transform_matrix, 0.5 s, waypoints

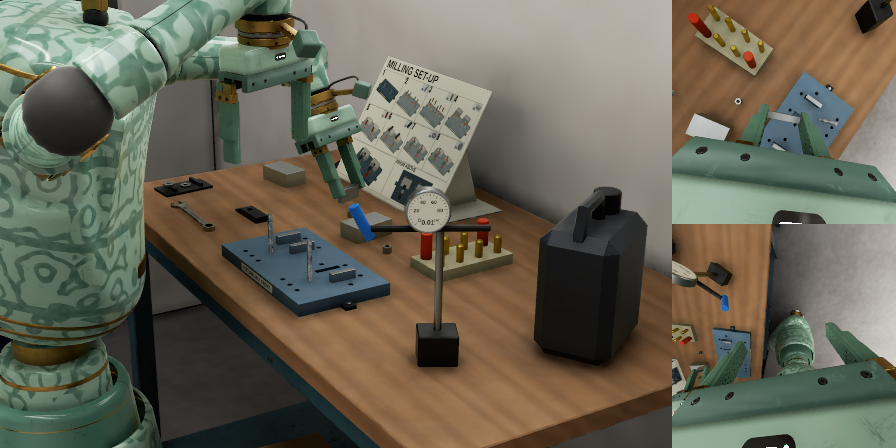R 397 -334 333, -1 0 -100, -61 -79 0, 110. L 484 53 145, 36 -25 -90, -58 -81 0, 42. Base. Camera 525 -1628 716, -3 93 -35, 100 3 -1
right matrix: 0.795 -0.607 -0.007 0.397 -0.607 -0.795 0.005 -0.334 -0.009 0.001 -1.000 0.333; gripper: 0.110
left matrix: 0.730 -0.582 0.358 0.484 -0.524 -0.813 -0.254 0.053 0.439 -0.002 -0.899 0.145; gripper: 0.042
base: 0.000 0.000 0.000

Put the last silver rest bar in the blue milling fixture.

right matrix: 0.795 -0.607 -0.007 0.397 -0.607 -0.795 0.005 -0.334 -0.008 0.000 -1.000 0.332
left matrix: 0.520 -0.817 0.249 0.453 -0.735 -0.576 -0.356 0.011 0.435 0.002 -0.901 0.072; gripper: 0.032
base: 0.000 0.001 0.000
